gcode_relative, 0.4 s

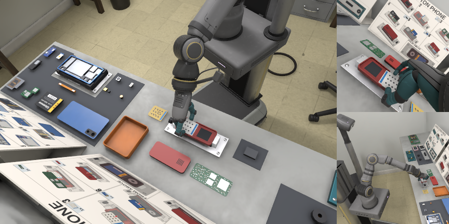R 489 280 30, -7 18 -98, 93 36 0, 23, tips 13 14 91, 14 63 92, 5 37 54. Base. Camera 696 548 626, -28 -48 -83, -79 61 -9

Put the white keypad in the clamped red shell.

G91 G1 X0.4 Y0.1 Z-1.5 A0.0 B0.0 C0.0 S25.9
M100 (thumb) -0.9 -6.0 1.0
M100 (index) -0.6 6.2 1.2
